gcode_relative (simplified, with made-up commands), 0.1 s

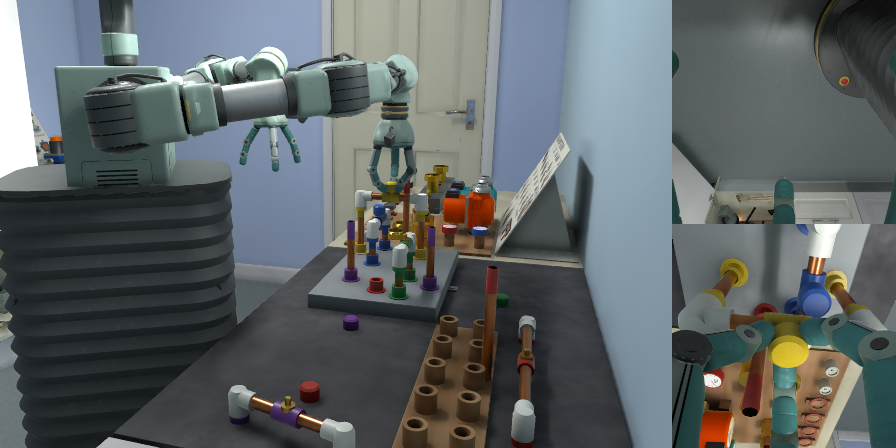R 575 29 191, -1 1 -100, -60 80 1, 20, tips 0 -15 145, 17 11 145, -16 10 145. L 335 303 216, 0 0 -100, 0 -100 0, 142, tips 0 82 147, 71 -41 147, -71 -41 147. Base. Camera 181 -1216 441, 20 95 -25, 98 -21 0

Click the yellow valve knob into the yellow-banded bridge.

T1 G91 G1 X-0.3 Y0.0 Z-0.1 A0.0 B0.0 C0.0 S22.7
T1 M100 (thumb) 0.0 -7.0 6.0
T1 M100 (index) 7.7 5.0 9.8
T1 M100 (middle) -8.0 4.4 10.3
T2 G91 G1 X-0.3 Y0.0 Z0.1
